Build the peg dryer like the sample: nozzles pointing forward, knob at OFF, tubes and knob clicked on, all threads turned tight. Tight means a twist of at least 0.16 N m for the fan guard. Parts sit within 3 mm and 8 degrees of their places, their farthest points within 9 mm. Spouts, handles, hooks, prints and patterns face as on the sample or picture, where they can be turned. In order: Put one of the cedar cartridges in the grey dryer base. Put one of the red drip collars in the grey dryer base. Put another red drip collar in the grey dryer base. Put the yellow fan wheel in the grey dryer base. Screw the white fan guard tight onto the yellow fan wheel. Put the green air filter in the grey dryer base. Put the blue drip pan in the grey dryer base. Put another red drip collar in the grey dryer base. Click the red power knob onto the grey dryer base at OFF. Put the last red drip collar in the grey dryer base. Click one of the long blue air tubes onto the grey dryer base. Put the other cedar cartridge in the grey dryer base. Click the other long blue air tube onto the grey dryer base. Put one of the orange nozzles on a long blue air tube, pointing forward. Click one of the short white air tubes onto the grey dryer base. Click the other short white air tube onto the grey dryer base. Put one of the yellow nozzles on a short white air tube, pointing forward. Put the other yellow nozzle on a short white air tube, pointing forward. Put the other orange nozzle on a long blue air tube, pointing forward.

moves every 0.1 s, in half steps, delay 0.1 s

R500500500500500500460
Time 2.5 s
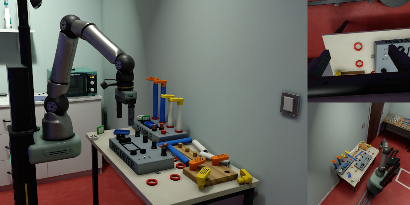C513 R473589560500600500453500588110e408494611

R507508519500500500460
R517520547500500500460
R526530571500500500471
R530536585
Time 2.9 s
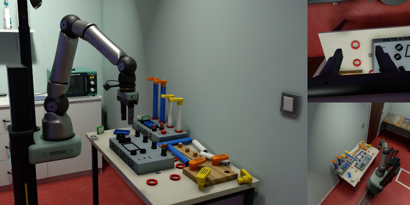C513 R475592566500600500453500588047e408494612

R531540589
R531540589
R531538589
R532538592
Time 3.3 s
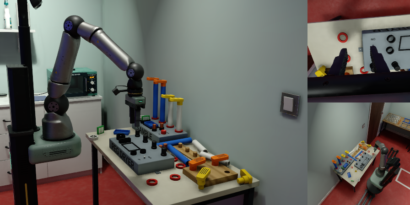C513 R482601586500600500453500588042e410495616

R533538590
R533538590
R531538589
R531538589
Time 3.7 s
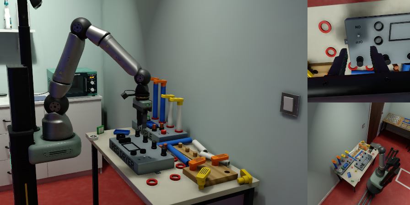C513 R489609606500600500453500588042e417497621

R533538590
R531538589
R531540589
R531538589
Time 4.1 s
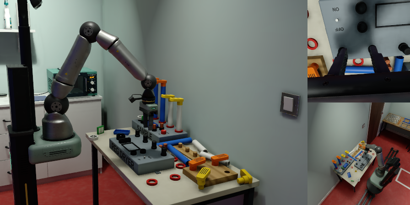C513 R496618626500600500453500588042e425501628

R533538590
R533540588
R531544587
R529546587
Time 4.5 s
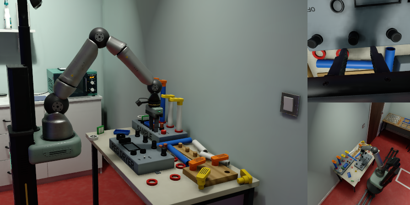C513 R503627645500600500453500588042e434507637

R526550577
R522556564
R514544542
R507518517
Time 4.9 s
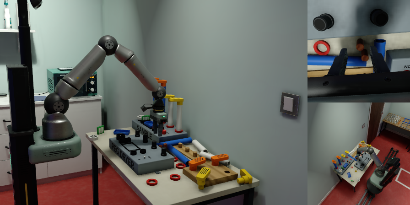C513 R508638661499600500453500588042e443517647

R501502503
hold
hold
R506520500
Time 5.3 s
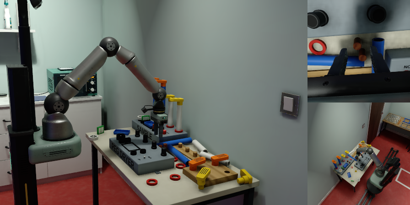C513 R509639662500600500453500588042e444518648

R516552501
R520568504
R512566502
R504554501
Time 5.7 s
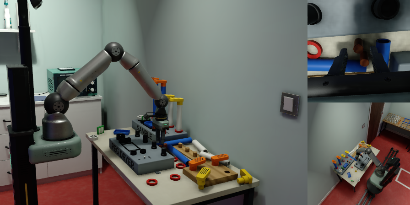C513 R512650662500600500453500588042e450525650

R502538501
R502520501
R500508500
hold
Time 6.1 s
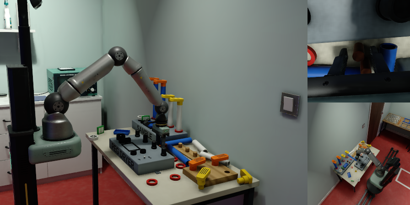C513 R512658663500600500453500588042e454530651

R500500500500500500476
hold
hold
hold
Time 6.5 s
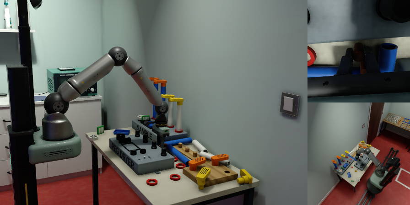C513 R512658663500600500453500588021e454530651

hold
R500500500500500500496
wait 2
R500464500
R499428497
R494408494
R489404488e450444486
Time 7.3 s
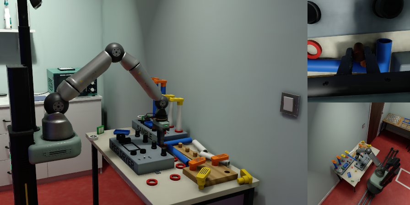C513 R512647662500600500453500588021e451526649

R477406474
R465414458
R455434442
R446452431
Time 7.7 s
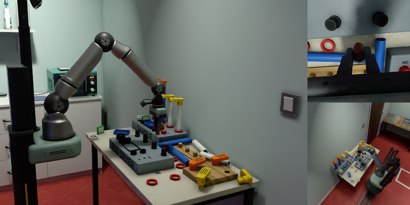C513 R506628655500600500453500588021e439513644

R439472422
R437488419
R435500419
R435506419
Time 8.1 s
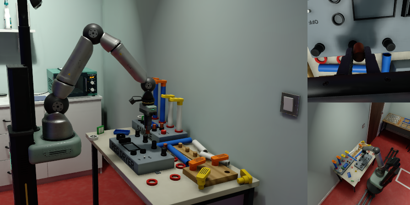C513 R493623638500600500453500588021e428503635

R437516421
R440528424
R453548441
R468558461
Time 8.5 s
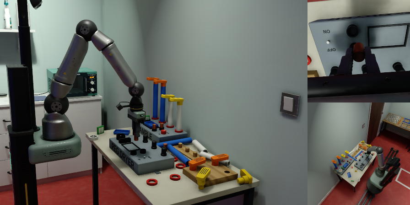C513 R479627621500600500453500588021e421499627

R483540480
hold
R500500500
hold
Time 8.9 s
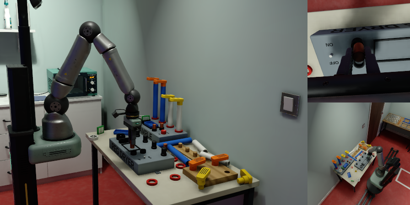C513 R476634618500600500453500588021e426501625

hold
hold
R506514500502500501500
R511526499
R509526499
